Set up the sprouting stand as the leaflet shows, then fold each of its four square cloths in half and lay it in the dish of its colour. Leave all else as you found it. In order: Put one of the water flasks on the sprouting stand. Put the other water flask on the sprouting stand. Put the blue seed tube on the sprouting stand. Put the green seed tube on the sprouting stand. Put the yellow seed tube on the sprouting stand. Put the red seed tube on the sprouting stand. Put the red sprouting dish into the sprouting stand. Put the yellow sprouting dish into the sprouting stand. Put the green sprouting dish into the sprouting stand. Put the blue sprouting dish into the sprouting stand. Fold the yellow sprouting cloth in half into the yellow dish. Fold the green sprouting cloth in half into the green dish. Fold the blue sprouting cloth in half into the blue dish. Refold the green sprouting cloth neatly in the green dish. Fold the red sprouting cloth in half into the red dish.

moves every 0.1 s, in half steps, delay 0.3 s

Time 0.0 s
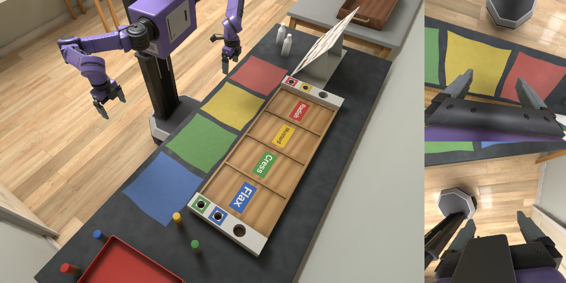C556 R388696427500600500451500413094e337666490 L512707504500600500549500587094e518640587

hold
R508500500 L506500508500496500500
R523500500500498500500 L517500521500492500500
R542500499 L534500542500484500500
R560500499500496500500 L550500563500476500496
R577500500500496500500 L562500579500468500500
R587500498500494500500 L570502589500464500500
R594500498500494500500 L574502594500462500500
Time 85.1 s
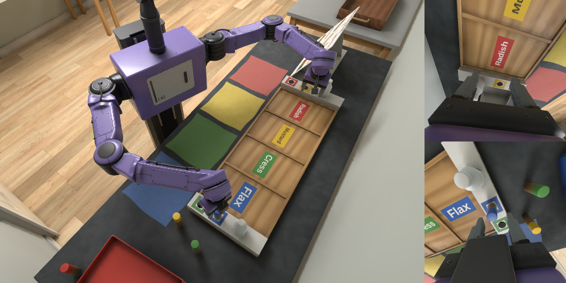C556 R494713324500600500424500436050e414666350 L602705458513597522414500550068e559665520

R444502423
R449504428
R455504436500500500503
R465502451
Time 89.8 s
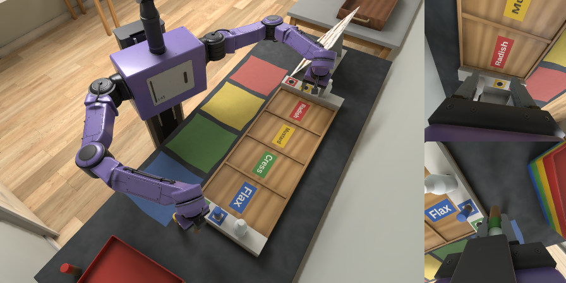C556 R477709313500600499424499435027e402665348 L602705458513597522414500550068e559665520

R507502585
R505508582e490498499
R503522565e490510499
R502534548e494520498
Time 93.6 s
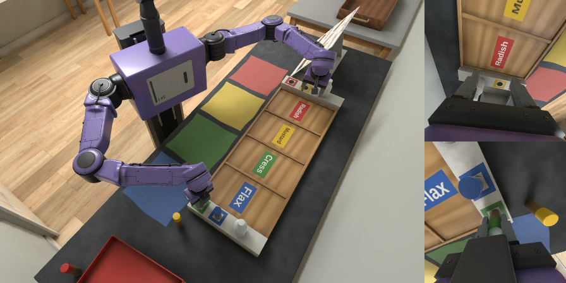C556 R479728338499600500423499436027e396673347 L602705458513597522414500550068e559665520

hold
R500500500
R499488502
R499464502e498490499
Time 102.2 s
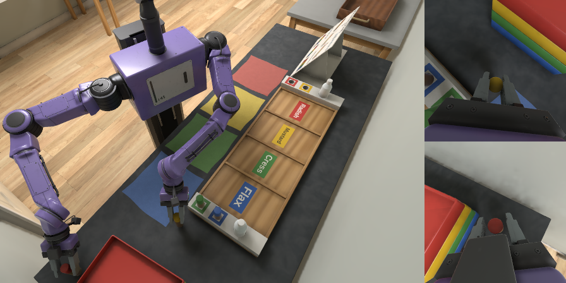C556 R371730277507574433400500490033e328667384 L458729319501582443400500498027e505686421

R500500500500500500490
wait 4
R499488502 L501482502
R499476502 L501464502e506492500
R499458504 L501436504
R500446506 L500418506
R500434508 L502400509
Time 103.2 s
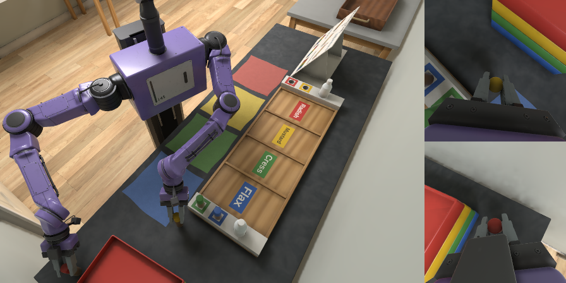C556 R371730277507574433400500490030e328667384 L458729320501582443400500498027e505686420

R500428508 L503390511
R498426508 L510388517
R498424506 L522392525
R500424506 L544410537500492500500
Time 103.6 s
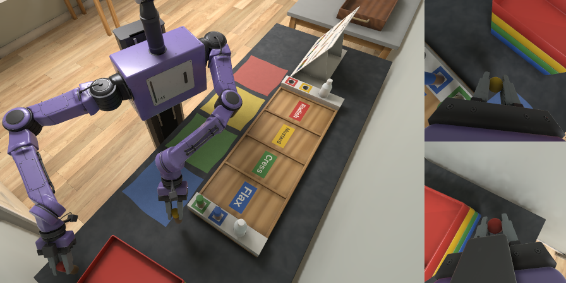C556 R371722277507574433400500490030e327667386 L458717320501582442400500498027e507681420

R502424507 L566430548500486500500
R508426508e502494501 L584456559500480500500
R516428508e501490496 L595476564500478500500e590496536
R530434510499498502500 L600492568502478501500
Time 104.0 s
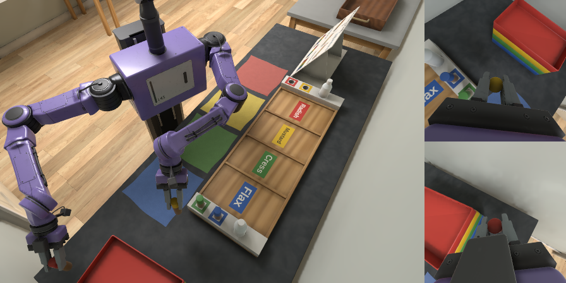C556 R370710278507574433400500490030e326666388 L461700324502582442400500497027e512672420

R544444512499494502500 L602500568502478501500
R559456512500490500500 L602504568502480501500
R569470512500486500500 L602504568502478501500
R574482511500486500500 L600504568502478501500
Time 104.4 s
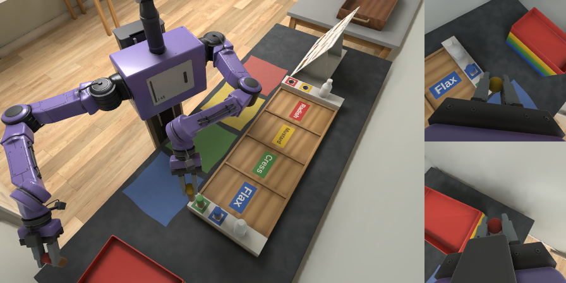C556 R372698280507574433400500490030e326665388 L475694334508581442401500486027e526670425

R576490512500486500500 L600504568502478499500
R577496512500486500500 L602504568502478499500
R577498512500486500500 L602504568501480498500e565506573
R577498512500486500500 L602502568500480500500e559506574
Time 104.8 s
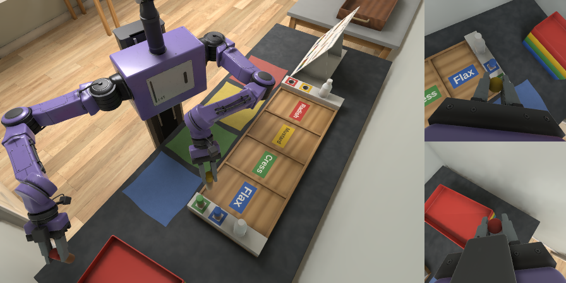C556 R383693282511574434401500484030e328665385 L491694344514581444403499475027e540670434

R578498510500486500500 L602504568500480500500e554510576
R578498510500486500500 L602504568502478501500
R578500510500486500500 L602504568502478501500
R577500512500486500500 L600502568502478501500
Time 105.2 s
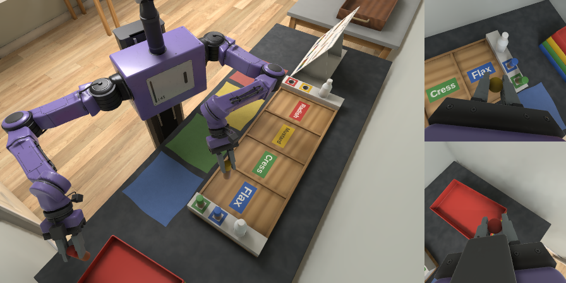C556 R395692283516574435403500476030e330665380 L507694355521581446407500464027e551671445

R577500512501486498500 L599504570502478501500
R577498512501488498500 L598502574500478500500
R577500512500488500500 L595504577500478500500
R577498512500486500500 L592502580501474498500
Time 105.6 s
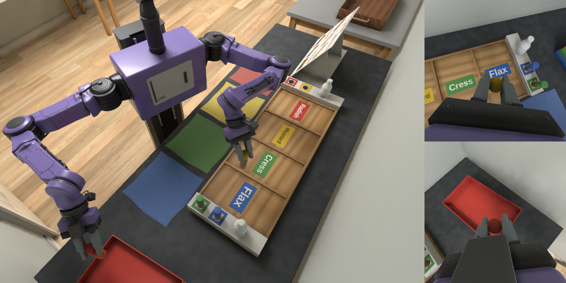C556 R408692285520574436405499469030e334665375 L524694366526582449411499454027e559672459

R576498512500486500500 L590504584502470499500e518500588
R576498512500486500500 L585504587502468499500
R576500512498488499500 L581506592502466501500
R576498516498486499500 L578506595500464500500
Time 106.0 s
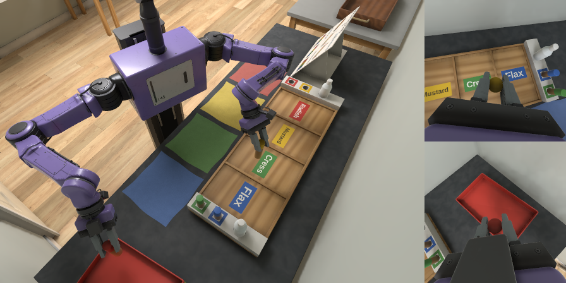C556 R420692287525575438407500462030e339665369 L539695378532581452418499443027e564671474

R575498520498486499500 L578506597500464500500
R574496524500486500500 L576504597500464500500
R574498526500486500500 L576504597502464501500
R573498528500486500500e536506472 L574504596502464501500
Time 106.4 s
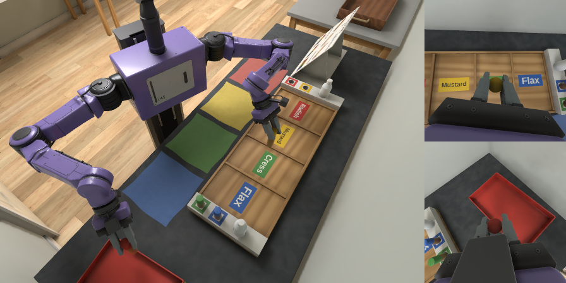C556 R432692289530574440410500455030e345665364 L552695392541582459430500429027e566671488

R570498531500484500500 L575504599502464501500
R569496535500484500500 L573504598500464500500
R568494539501484498500 L573504598500464500500
R567494543501484498500 L573506598501464498500
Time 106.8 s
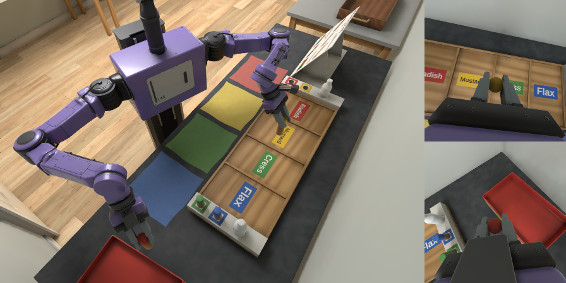C556 R445692293534574442414500449030e351665359 L565696408548582468445500416027e564669503

R565496542500486500500 L573506598502464499500
R565496542500486500500 L573504598502464501500
R565496542500486500500 L573504598500464500500
R565494544500484500500e540502482 L571504600500464500500
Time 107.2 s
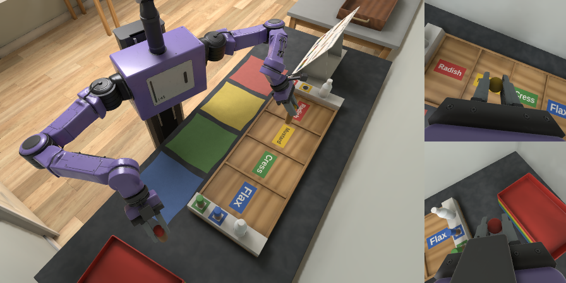C556 R456691298539574446419500441030e356665356 L577697424553582478463499407027e560667518

R565496544500484500500 L568506601500464500500
R565496544500484500500 L564506604500466500500e457480555
R565496542501484498500 L559508607500466500500
R565496542500484500500 L554508608501468498500
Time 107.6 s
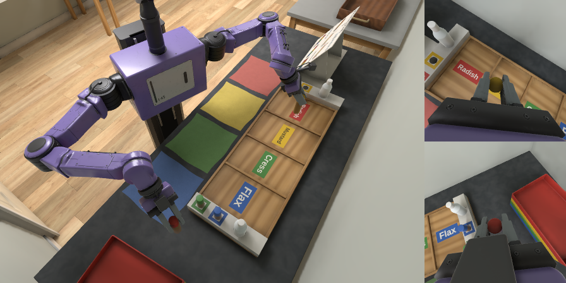C556 R466690305543574449424500435030e362664353 L589698439557582489482499402027e554664529

R565494544500484500500 L551508611501468498500
R565494544500486500500 L547510612502468501500
R565494544501486498500e549498488 L544510613502468501500
R565496544501486498500e546502490 L543512613500468500500
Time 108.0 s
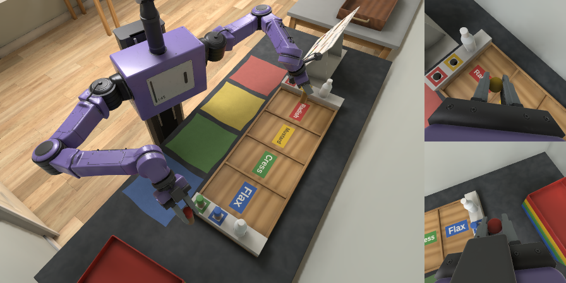C556 R477690312548574453430500428030e369664350 L599699456558582500501499400027e547662538

R565496544500484500500e550500491 L541512612500468500500
R563496544500484500500e554500492 L539516612500466500500
R563494542500484500500 L538522607500468500500
R558496538500486500500 L530536589500476500500
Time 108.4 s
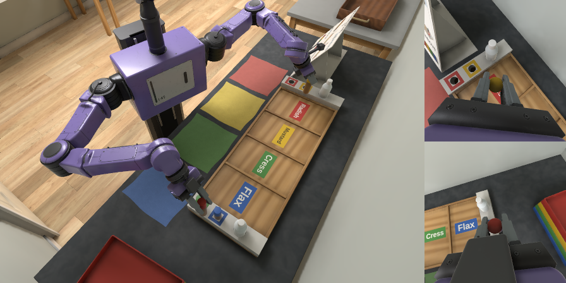C556 R488689319551574457436500423030e377664348 L606701474557582511518500402027e540660545

R551496534500488500500 L524548564
R538498527500490500500 L513550537
R528498520 L506542518
R516498510 L500526506
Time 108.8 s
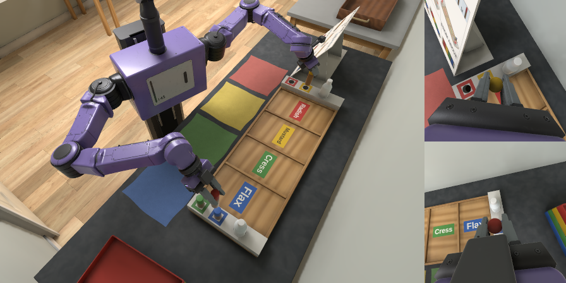C556 R498688326555575462443500418030e385663347 L613704492554582520535499406027e534659549

L499512502
hold
hold
hold
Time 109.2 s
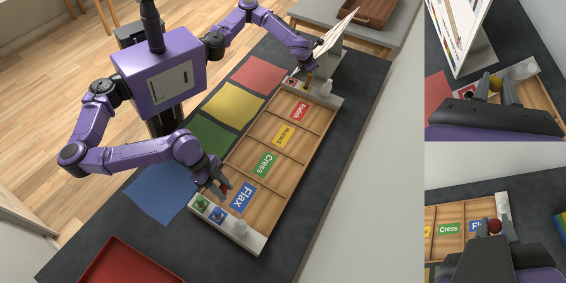C556 R503688330556575465447500415030e390662347 L614712497553582521537500407027e533660550

L500500500
L498504499
L498508499
L498510499502498499500
L498512499
L498514499
